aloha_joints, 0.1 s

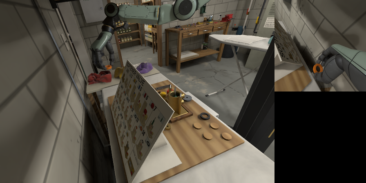R joints -4 53 47 29 -77 -54, 820 166 250, 0 0 -100, 54 84 0, 34, tips 19 27 149, 31 79 150, 8 80 150, -14 52 67. Torso joints 806. Base. Camera 499 752 476, 24 -80 -55, -97 -20 -13
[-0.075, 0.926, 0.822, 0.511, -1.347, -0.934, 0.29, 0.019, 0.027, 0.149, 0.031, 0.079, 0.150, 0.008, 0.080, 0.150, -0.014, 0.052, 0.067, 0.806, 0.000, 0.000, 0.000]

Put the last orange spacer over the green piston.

[-0.041, 0.815, 1.032, 0.516, -1.453, -0.913, 0.17, 0.020, 0.039, 0.147, 0.030, 0.073, 0.149, 0.008, 0.075, 0.149, -0.013, 0.052, 0.067, 0.806, 0.000, 0.000, 0.000]
